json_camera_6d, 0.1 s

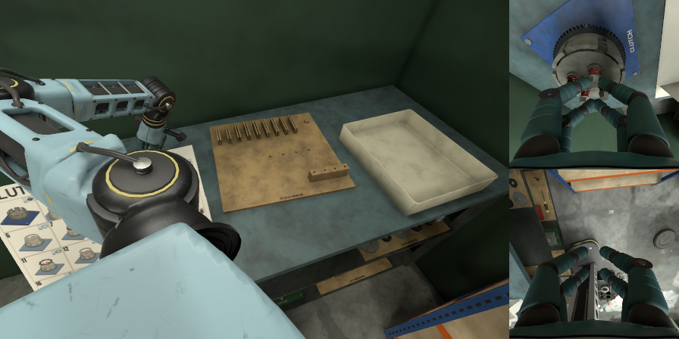R 462 317 210, 0 66 75, 25 73 -64, 15, tips 19 -16 131, 19 15 131, -19 16 131, -19 -16 131. L -322 -56 741, -39 56 73, -14 75 -65, 7, tips 19 11 130, 19 -11 131, -19 -4 130, -19 6 130. Base. Head 58 49. Camera 640, 0 -66 -75
{"right": {"position": [0.462, 0.317, 0.210], "rotation": [0.969, -0.188, 0.160, 0.247, 0.727, -0.640], "gripper": 0.015, "thumb": [0.019, -0.016, 0.131], "index": [0.019, 0.015, 0.131], "middle": [-0.019, 0.016, 0.131], "ring": [-0.019, -0.016, 0.131]}, "left": {"position": [-0.322, -0.056, 0.741], "rotation": [0.911, 0.355, 0.209, -0.141, 0.746, -0.651], "gripper": 0.007, "thumb": [0.019, 0.011, 0.130], "index": [0.019, -0.011, 0.131], "middle": [-0.019, -0.004, 0.130], "ring": [-0.019, 0.006, 0.130]}, "base": [0.000, 0.000, 0.000], "head": [1.020, 0.850]}

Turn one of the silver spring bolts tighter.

{"right": {"position": [0.462, 0.317, 0.210], "rotation": [0.969, -0.188, 0.160, 0.247, 0.728, -0.640], "gripper": 0.015, "thumb": [0.019, -0.016, 0.130], "index": [0.019, 0.015, 0.131], "middle": [-0.019, 0.016, 0.131], "ring": [-0.019, -0.015, 0.130]}, "left": {"position": [-0.321, -0.057, 0.742], "rotation": [0.894, 0.423, 0.150, -0.239, 0.731, -0.640], "gripper": 0.000, "thumb": [0.018, -0.010, 0.119], "index": [0.019, 0.023, 0.108], "middle": [-0.019, 0.027, 0.107], "ring": [-0.019, -0.026, 0.107]}, "base": [0.000, 0.000, 0.000], "head": [1.019, 0.850]}
